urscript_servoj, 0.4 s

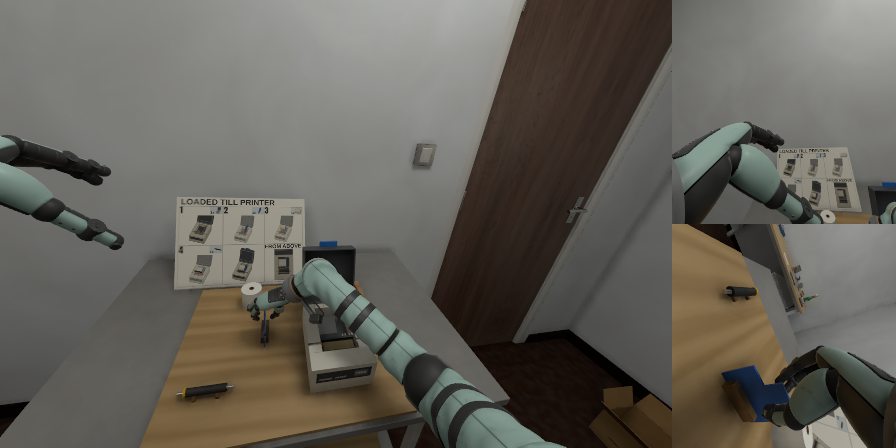R joints 49 36 -14 79 89 -77 -38, 644 -200 876, 40 1 -91, 31 94 15, 24, tips 13 21 104, 18 58 105, 3 58 106. L joints 96 55 -38 125 79 -93 134, 476 8 1266, 37 -70 -61, -91 -13 -40, 81, tips 13 10 103, 18 -89 104, 3 -89 105. Torso joints 211. Base. Camera 163 -52 1367, 74 -53 -41, -54 -84 9
servoj([0.8499, 0.6247, -0.2490, 1.3829, 1.5462, -1.3365, -0.6591]) # right
rq_move(178) # right
set_thumb([0.013, 0.021, 0.104]) # right
set_index([0.018, 0.058, 0.105]) # right
set_middle([0.003, 0.058, 0.106]) # right
servoj([1.6839, 0.9673, -0.6589, 2.1820, 1.3859, -1.6255, 2.3300]) # left
rq_move(0) # left
set_thumb([0.013, 0.010, 0.103]) # left
set_index([0.018, -0.089, 0.104]) # left
set_middle([0.003, -0.089, 0.105]) # left
set_torso([0.211])
set_base([0.000, 0.000, 0.0000])

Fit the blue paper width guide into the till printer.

servoj([0.8500, 0.6250, -0.2491, 1.3838, 1.5460, -1.3367, -0.6583]) # right
rq_move(223) # right
set_thumb([0.013, 0.027, 0.104]) # right
set_index([0.018, 0.049, 0.106]) # right
set_middle([0.003, 0.048, 0.105]) # right
set_base([0.000, 0.000, -0.0002])
